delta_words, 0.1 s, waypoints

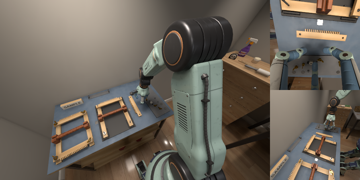R 47 598 442, -7 100 0, 0 0 100, 49, tips 0 -33 147, 28 16 146, -28 16 146. Base. Camera 710, 0 74 67, 100 0 0

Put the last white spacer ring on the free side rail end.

R right 49 down 5 away 17 cw 6 tipright 2 close 1t500500500i499500500m500500500 B500499499
